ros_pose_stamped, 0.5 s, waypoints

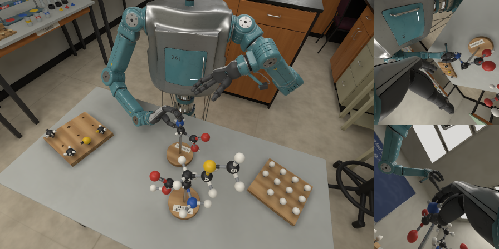R 427 8 160, 51 86 -6, -11 13 98, 32, tips 15 23 124, 24 71 126, 6 71 125. L 447 96 348, 67 -63 -39, 74 53 42, 96, tips 15 11 123, 24 -105 124, 6 -105 126. Base. Camera 951 66 779, -64 -3 -77, -10 99 5
right_pose: {position: {x: 0.4266, y: 0.0080, z: 0.1604}, orientation: {x: 0.133, y: 0.715, z: 0.645, w: 0.234}}
right_gripper: {position: 0.0324}
right_thumb: {thumb_x: 0.0148, thumb_y: 0.0232, thumb_z: 0.1244}
right_index: {index_x: 0.0242, index_y: 0.0707, index_z: 0.1257}
right_middle: {middle_x: 0.0064, middle_y: 0.0706, middle_z: 0.1255}
left_pose: {position: {x: 0.4474, y: 0.0960, z: 0.3478}, orientation: {x: 0.480, y: 0.682, z: -0.074, w: 0.547}}
left_gripper: {position: 0.0960}
left_thumb: {thumb_x: 0.0149, thumb_y: 0.0115, thumb_z: 0.1232}
left_index: {index_x: 0.0240, index_y: -0.1052, index_z: 0.1245}
left_middle: {middle_x: 0.0063, middle_y: -0.1052, middle_z: 0.1257}
base: {forward: 0.0000, left: 0.0000, turn_left: 0.000}

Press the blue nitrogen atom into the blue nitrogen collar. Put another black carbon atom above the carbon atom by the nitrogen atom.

right_pose: {position: {x: 0.4188, y: -0.0052, z: 0.1613}, orientation: {x: 0.133, y: 0.715, z: 0.645, w: 0.234}}
right_gripper: {position: 0.0423}
right_thumb: {thumb_x: 0.0148, thumb_y: 0.0182, thumb_z: 0.1244}
right_index: {index_x: 0.0242, index_y: 0.0757, index_z: 0.1258}
right_middle: {middle_x: 0.0063, middle_y: 0.0756, middle_z: 0.1255}
left_pose: {position: {x: 0.4452, y: 0.0902, z: 0.3063}, orientation: {x: 0.529, y: 0.624, z: -0.164, w: 0.551}}
left_thumb: {thumb_x: 0.0151, thumb_y: 0.0111, thumb_z: 0.1235}
left_index: {index_x: 0.0240, index_y: -0.1062, index_z: 0.1246}
left_middle: {middle_x: 0.0062, middle_y: -0.1054, middle_z: 0.1257}
base: {forward: -0.0002, left: 0.0005, turn_left: 0.000}
